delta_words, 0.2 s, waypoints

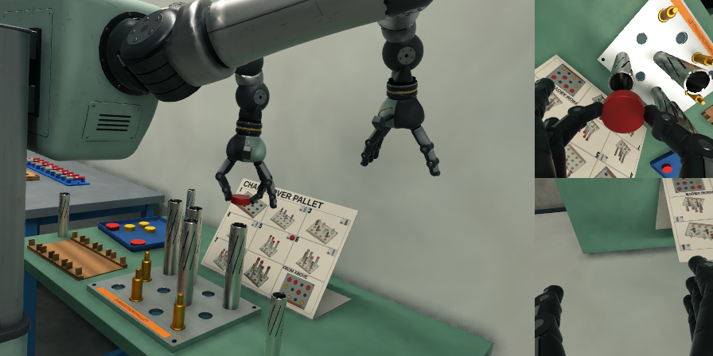R 302 99 940, 23 94 27, -75 0 66, 126, tips 0 -75 145, 23 74 147, 0 74 147, -23 74 147. L -35 231 1008, 0 100 1, -100 0 2, 39, tips 0 29 144, 23 -77 145, 0 -28 146, -23 -77 145. Base. Camera 524, 2 18 98, 99 -12 0

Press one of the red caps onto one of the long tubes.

R left 1 away 1 tipaway 0i500500500m500500500 L right 6 near 6 tipaway 0 close 15t500471488m500544478r500500500 B500500500
